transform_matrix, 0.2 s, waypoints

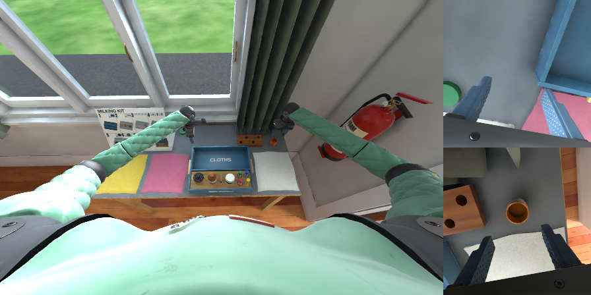R 718 -370 132, 0 1 -100, 2 -100 -1, 63. L 713 189 113, -1 2 -100, -100 -4 1, 67. Base. Head 0 57. Camera 134 -2 901, 53 0 -85, 0 -100 0
right matrix: 1.000 0.016 0.004 0.718 0.016 -1.000 0.005 -0.370 0.004 -0.005 -1.000 0.132; gripper: 0.063
left matrix: 0.039 -0.999 -0.010 0.713 -0.999 -0.039 0.021 0.189 -0.022 0.009 -1.000 0.113; gripper: 0.067
base: 0.000 0.000 0.000
head: -0.001 0.999

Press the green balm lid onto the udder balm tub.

left matrix: 0.031 -1.000 -0.002 0.760 -0.994 -0.031 0.101 0.197 -0.101 -0.002 -0.995 0.107; gripper: 0.072
head: 0.000 0.999
